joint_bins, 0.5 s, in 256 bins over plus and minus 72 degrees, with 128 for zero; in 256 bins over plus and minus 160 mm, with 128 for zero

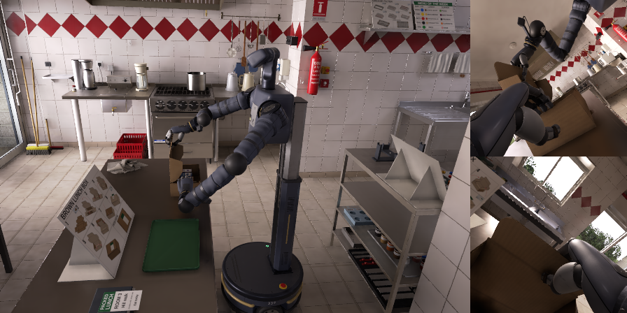R joints 63 21 -77 114 6 -94 78, 556 -8 1115, 41 0 -91, 91 0 41, 0, tips 15 40 123, 21 53 124, 3 52 125, -12 53 121, -29 54 110. L joints 58 43 -107 60 15 77 41, 470 152 945, 0 -83 -56, 1 56 -83, 33, tips 15 -23 125, 21 -71 125, 4 -72 125, -13 -70 122, -28 -73 109. Torso joints 830. Base. Camera 497 1674 1740, -16 -91 -38, -99 16 3

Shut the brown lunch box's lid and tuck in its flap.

123 130 108 130 81 128 144 0 128 128 128 128 128 128 128 128 128 128 128 128 128 128 128 128 128 128 128 128 128 128 47 128 128 128 128 128 128 128 130 128 128 128 128 128 128 128 127 128 128 128
